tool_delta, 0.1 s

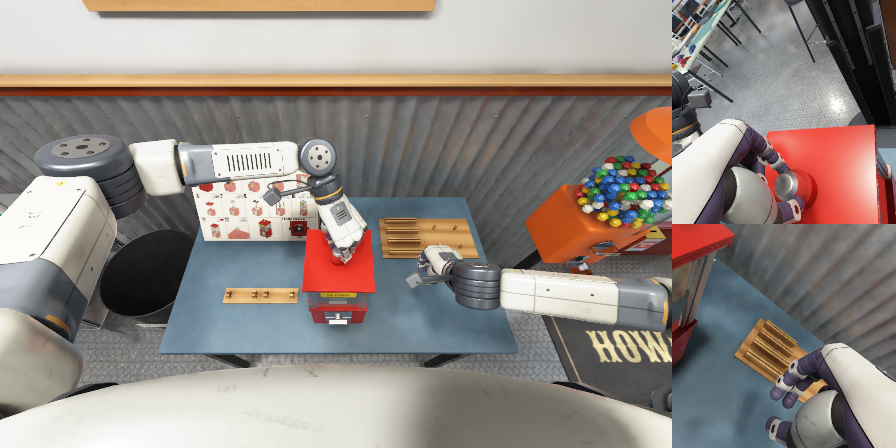R 229 642 279, 0 100 0, 0 0 100, 15, tips 15 32 124, 23 62 126, 6 62 126, -10 40 66, -21 39 60. L 6 539 289, 0 100 0, -57 0 82, 12, tips 16 -28 124, 15 -66 125, 6 -44 64, -10 -41 57, -22 -41 52. Base. Head 0 56. Camera 864, 0 83 56, 100 0 0

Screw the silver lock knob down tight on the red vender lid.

R500500500500500500499t500500500i500500500m500499500r500500500l500500500 L499501500500500559488t498493498i502511497m500500499r499499500l500500500 B500500500 E500500
